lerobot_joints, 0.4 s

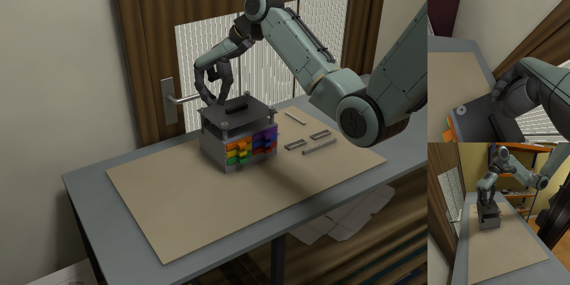R joints -15 21 98 20 -88 -30, 627 235 192, 0 -1 -100, 65 76 -1, 8, tips 19 41 149, 30 68 150, 8 68 149, -13 52 67. Torso joints 828. Base. Camera -287 491 654, 82 -22 -53, -29 -95 -6
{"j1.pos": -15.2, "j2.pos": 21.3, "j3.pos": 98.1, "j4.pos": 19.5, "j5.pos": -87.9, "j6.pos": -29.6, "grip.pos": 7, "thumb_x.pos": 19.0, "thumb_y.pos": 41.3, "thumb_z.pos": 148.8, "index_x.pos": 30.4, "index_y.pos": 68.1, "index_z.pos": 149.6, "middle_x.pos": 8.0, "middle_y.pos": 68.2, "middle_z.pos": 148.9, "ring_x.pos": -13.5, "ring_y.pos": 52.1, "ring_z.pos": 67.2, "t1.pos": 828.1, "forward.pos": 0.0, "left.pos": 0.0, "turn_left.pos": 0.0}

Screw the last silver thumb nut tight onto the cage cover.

{"j1.pos": -14.1, "j2.pos": 30.1, "j3.pos": 80.6, "j4.pos": 28.3, "j5.pos": -86.0, "j6.pos": -47.0, "grip.pos": 0, "thumb_x.pos": 19.0, "thumb_y.pos": 50.3, "thumb_z.pos": 145.8, "index_x.pos": 29.4, "index_y.pos": 63.1, "index_z.pos": 147.6, "middle_x.pos": 7.9, "middle_y.pos": 64.1, "middle_z.pos": 147.0, "ring_x.pos": -13.5, "ring_y.pos": 52.2, "ring_z.pos": 67.2, "t1.pos": 828.1, "forward.pos": 0.0, "left.pos": 0.0, "turn_left.pos": 0.0}
